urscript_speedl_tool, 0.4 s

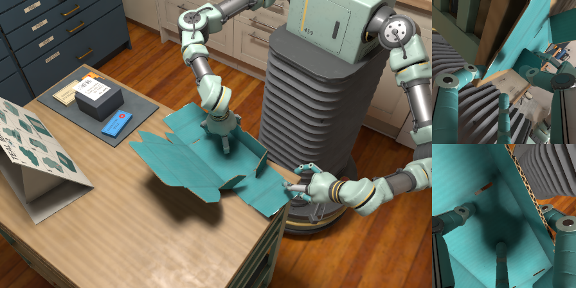R 19 1004 867, 11 97 24, 93 -2 -36, 81, tips 0 -54 146, 41 22 147, -41 18 145. L 222 987 671, -58 58 58, -82 -41 -41, 52, tips 0 33 146, 30 -18 147, -29 -17 146. Base. Camera 1031, -1 77 64, 100 1 0

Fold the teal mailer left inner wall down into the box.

speedl(in_tool([0.000, 0.000, 0.000, 0.00, 0.00, 0.00]), a=5) # right
rq_move(135) # right
set_thumb([0.000, 0.000, 0.000]) # right
set_index([0.000, 0.000, 0.000]) # right
set_middle([0.000, 0.000, 0.000]) # right
speedl(in_tool([-0.163, 0.084, -0.021, -0.03, -0.09, 0.02]), a=5) # left
rq_move(163) # left
set_thumb([0.000, 0.000, 0.000]) # left
set_index([0.000, 0.000, 0.000]) # left
set_middle([0.000, 0.000, 0.000]) # left
set_base([0.000, 0.000, 0.000])
